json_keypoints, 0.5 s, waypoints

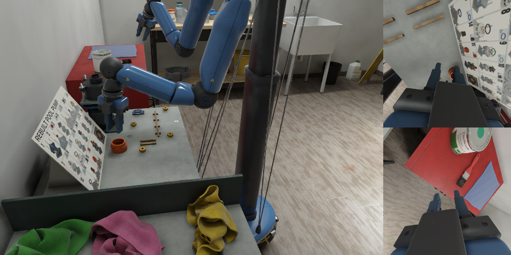R 378 -599 343, 35 -27 -90, 75 -50 44, 35. L 490 174 193, 8 0 -100, 88 -47 7, 32. Base. Camera 357 1109 724, -14 -85 -50, -99 15 1
{"right": {"points": [336.0, -566.6, 450.5, 357.4, -584.8, 330.6, 398.5, -612.5, 354.8]}, "left": {"points": [480.5, 174.6, 312.5, 512.9, 162.1, 194.8, 467.5, 186.1, 191.0]}, "base": [0.0, 0.0, 0.000]}

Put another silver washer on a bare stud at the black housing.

{"right": {"points": [336.1, -566.2, 450.6, 357.5, -584.6, 330.8, 398.5, -612.2, 355.0]}, "left": {"points": [480.6, 174.9, 312.4, 513.0, 162.3, 194.6, 467.5, 186.3, 190.9]}, "base": [12.7, -17.6, 0.300]}
